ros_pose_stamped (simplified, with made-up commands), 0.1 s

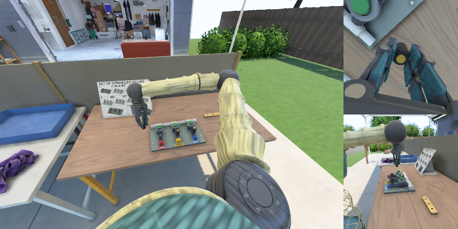R 629 -253 140, 1 1 -100, -5 100 1, 24. Base. Head -41 41. Camera 115 -56 664, 57 -49 -65, -65 -76 0
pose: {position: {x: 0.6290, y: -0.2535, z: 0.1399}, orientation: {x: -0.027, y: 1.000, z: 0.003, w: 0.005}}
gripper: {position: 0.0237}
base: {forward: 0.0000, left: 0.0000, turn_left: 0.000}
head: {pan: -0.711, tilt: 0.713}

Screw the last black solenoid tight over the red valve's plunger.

pose: {position: {x: 0.5846, y: -0.2821, z: 0.1401}, orientation: {x: -0.131, y: 0.991, z: 0.001, w: 0.000}}
gripper: {position: 0.0180}
base: {forward: -0.0002, left: 0.0000, turn_left: 0.000}
head: {pan: -0.709, tilt: 0.713}
